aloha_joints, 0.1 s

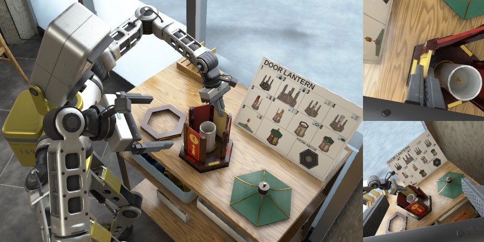R joints 114 60 -39 125 -76 91 58, 322 -167 547, 73 49 -48, 43 -87 -24, 110. L joints 103 59 -110 103 -86 57 2, 501 236 161, 29 -25 -92, -66 -75 -1, 3. Torso joints 415. Base. Camera 410 -696 1133, -4 67 -74, 100 5 -1
[1.805, 1.024, -1.925, 1.799, -1.502, 0.996, 0.027, 0.03, 1.984, 1.053, -0.688, 2.175, -1.325, 1.587, 1.020, 1.00, 0.415, 0.000, 0.000, 0.000]

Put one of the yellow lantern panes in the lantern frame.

[1.805, 1.024, -1.925, 1.800, -1.502, 0.996, 0.027, 0.22, 1.984, 1.054, -0.688, 2.175, -1.325, 1.587, 1.020, 1.00, 0.415, 0.000, 0.000, 0.000]
